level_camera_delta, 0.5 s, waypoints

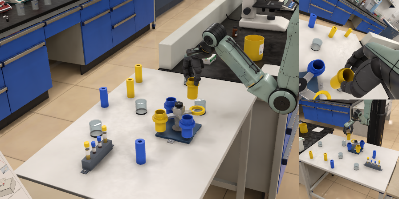R 157 726 1568, -1 100 1, -36 -1 93, 35, tips 20 29 148, 31 83 149, 8 83 150, -13 51 67. Base. Camera 1755, -1 46 89, 100 3 0

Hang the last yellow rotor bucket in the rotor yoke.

R511515440499500499486t503532490i498483495m500484494r500500500 B500500500
